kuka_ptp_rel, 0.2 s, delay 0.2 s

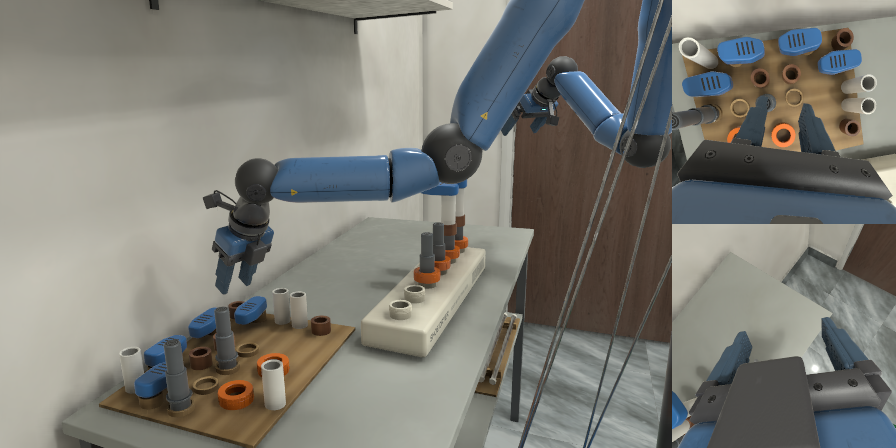R joints 24 -3 131 0 -83 0, 489 -398 370, 65 -29 -71, -40 -91 0, 94. L joints 48 24 67 20 -73 132, 514 593 183, 45 2 -89, 5 -100 0, 42. Torso joints 824. Base. Camera -314 1080 542, 71 -65 -27, -68 -73 -5

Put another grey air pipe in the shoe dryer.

R: PTP_REL {A1 -0.06, A2 0.02, A3 -0.02, A4 -0.06, A5 -0.01, A6 0.04}
L: PTP_REL {A1 0.21, A2 0.89, A3 -1.81, A4 0.10, A5 0.81, A6 0.54}
